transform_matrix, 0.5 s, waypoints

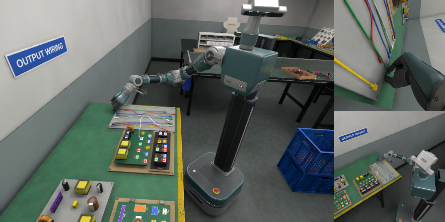R 578 -477 813, 50 -42 -76, 69 72 5, 0, tips 14 37 124, 16 58 126, 7 44 69, -10 40 61, -21 40 55. Base. Camera 942 457 1425, -55 -64 -54, -78 63 5
matrix: -0.529 0.689 0.495 0.578 0.550 0.722 -0.419 -0.477 -0.647 0.051 -0.761 0.813; gripper: 0.000; thumb: 0.014 0.037 0.124; index: 0.016 0.058 0.126; middle: 0.007 0.044 0.069; ring: -0.010 0.040 0.061; little: -0.021 0.040 0.055
base: 0.000 0.000 0.000

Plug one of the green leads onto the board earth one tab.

matrix: -0.531 0.690 0.492 0.575 0.550 0.723 -0.419 -0.476 -0.644 0.048 -0.763 0.817; thumb: 0.015 0.041 0.123; index: 0.017 0.050 0.124; middle: 0.007 0.044 0.065; ring: -0.010 0.042 0.059; little: -0.021 0.041 0.053
